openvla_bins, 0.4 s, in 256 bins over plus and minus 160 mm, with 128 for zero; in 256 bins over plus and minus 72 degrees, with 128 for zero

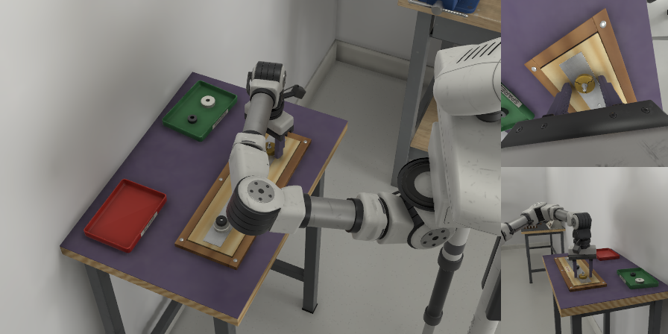R 44 -49 1981, 2 65 76, 74 50 -45, 51. Base. Camera 1496, -3 -66 -75

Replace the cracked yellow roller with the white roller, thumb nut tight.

128 128 128 128 128 128 59 128 128 128
